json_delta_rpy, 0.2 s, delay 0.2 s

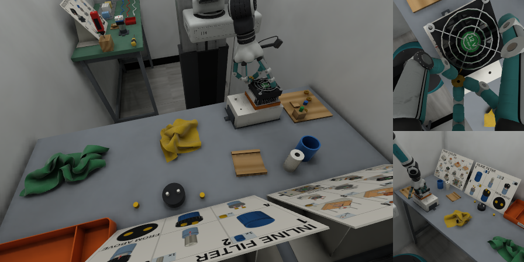R 422 78 150, 20 21 -96, 22 -96 -17, 14, tips 0 -16 133, 89 -29 145, 9 12 132, -8 12 130, -91 -29 145. Base. Camera 979 -234 578, -64 9 -76, 20 98 -6

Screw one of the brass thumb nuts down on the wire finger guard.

{"arm": {"position": {"x": -0.1, "y": -0.1, "z": -0.3}, "rotation": {"roll": 3.6, "pitch": 5.6, "yaw": -21.5}, "grip": 0.00, "ring": {"ring_x": -0.7, "ring_y": 1.4, "ring_z": -0.2}}}
